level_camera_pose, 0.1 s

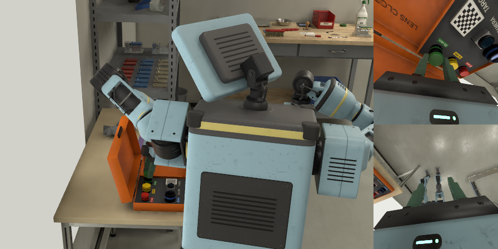R 414 755 1572, 0 100 0, 98 0 -19, 58. L -129 978 1676, -20 98 -9, 41 0 -91, 36. Base. Camera 1052, 1 41 91, 100 -3 0
R603689643500600500598500481058 L468744669480598491541500409036 B500500500

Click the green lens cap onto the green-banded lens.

L468746669480598491541500409028
